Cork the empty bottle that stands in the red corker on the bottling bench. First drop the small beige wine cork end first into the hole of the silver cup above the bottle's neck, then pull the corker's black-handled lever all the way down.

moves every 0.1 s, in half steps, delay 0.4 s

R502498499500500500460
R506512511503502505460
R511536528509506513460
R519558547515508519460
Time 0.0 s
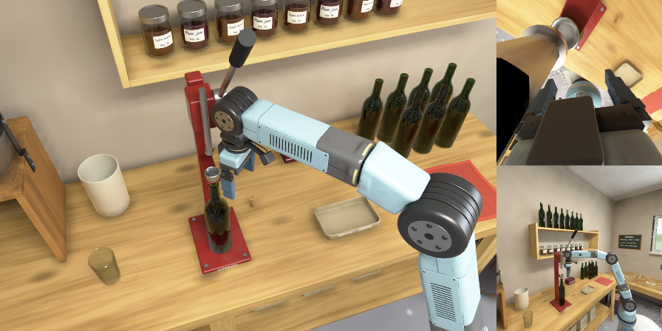C547 R489702421500600500547500588094e579650356

R523574556521510525500
R526582564522512527500
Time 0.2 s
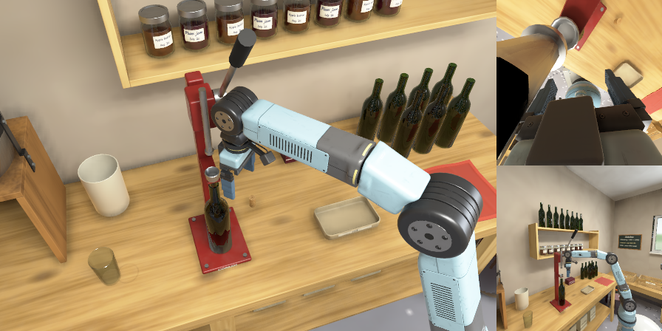C547 R489702421500600500547500588094e579650356

R526582564523512529500
R522584565523512529500
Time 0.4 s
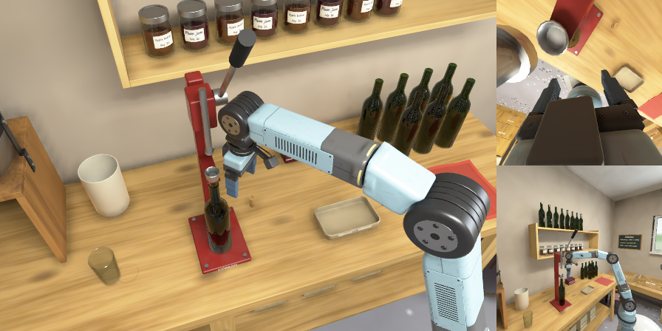C547 R490707425494600504549499587076e581649356

R524582564523514529500
R521584564523514529500
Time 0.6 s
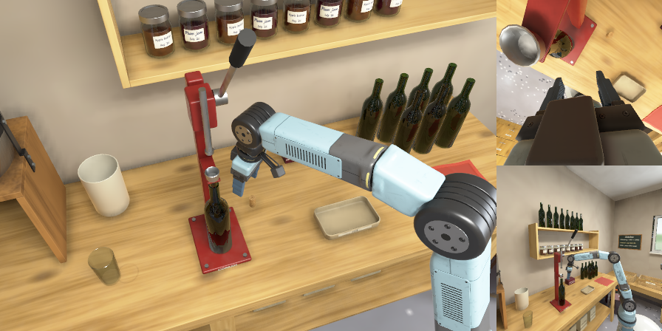C547 R493716432485598512553497585058e585647354

R520586562523512529500
R517586561523512529500
